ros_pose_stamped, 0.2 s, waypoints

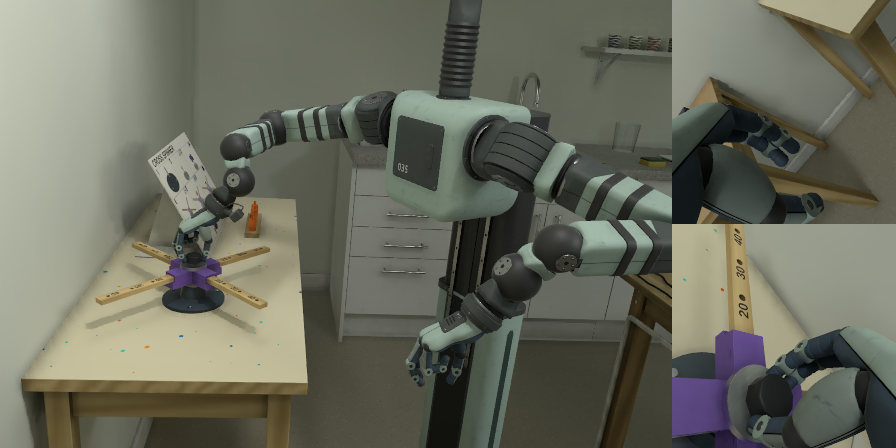R 481 -311 105, 1 0 -100, 93 -38 1, 27, tips 12 18 105, 20 58 106, 5 58 105, -9 35 50. L 302 319 117, -1 1 -100, -88 48 2, 34, tips 12 -16 104, 20 -63 106, 5 -63 105, -8 -34 56. Base. Camera 877 920 620, -50 -81 -31, -86 51 7
right_pose: {position: {x: 0.4805, y: -0.3112, z: 0.1050}, orientation: {x: 0.830, y: 0.558, z: 0.003, w: 0.002}}
right_gripper: {position: 0.0274}
right_thumb: {thumb_x: 0.0116, thumb_y: 0.0178, thumb_z: 0.1045}
right_index: {index_x: 0.0200, index_y: 0.0577, index_z: 0.1057}
right_middle: {middle_x: 0.0053, middle_y: 0.0577, middle_z: 0.1047}
right_ring: {ring_x: -0.0087, ring_y: 0.0348, ring_z: 0.0504}
left_pose: {position: {x: 0.3019, y: 0.3189, z: 0.1167}, orientation: {x: 0.512, y: -0.859, z: -0.007, w: 0.003}}
left_gripper: {position: 0.0344}
left_thumb: {thumb_x: 0.0123, thumb_y: -0.0158, thumb_z: 0.1042}
left_index: {index_x: 0.0202, index_y: -0.0629, index_z: 0.1058}
left_middle: {middle_x: 0.0048, middle_y: -0.0628, middle_z: 0.1055}
left_ring: {ring_x: -0.0080, ring_y: -0.0338, ring_z: 0.0556}
base: {forward: 0.0000, left: 0.0000, turn_left: 0.000}

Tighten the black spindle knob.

right_pose: {position: {x: 0.4804, y: -0.3111, z: 0.1048}, orientation: {x: 0.804, y: 0.595, z: 0.003, w: 0.001}}
right_gripper: {position: 0.0289}
right_thumb: {thumb_x: 0.0115, thumb_y: 0.0167, thumb_z: 0.1044}
right_index: {index_x: 0.0193, index_y: 0.0578, index_z: 0.1055}
right_middle: {middle_x: 0.0053, middle_y: 0.0588, middle_z: 0.1047}
right_ring: {ring_x: -0.0087, ring_y: 0.0346, ring_z: 0.0499}
left_pose: {position: {x: 0.3021, y: 0.3195, z: 0.1164}, orientation: {x: 0.512, y: -0.859, z: -0.007, w: 0.002}}
left_thumb: {thumb_x: 0.0124, thumb_y: -0.0156, thumb_z: 0.1042}
left_ring: {ring_x: -0.0081, ring_y: -0.0338, ring_z: 0.0549}
base: {forward: 0.0000, left: 0.0006, turn_left: 0.000}
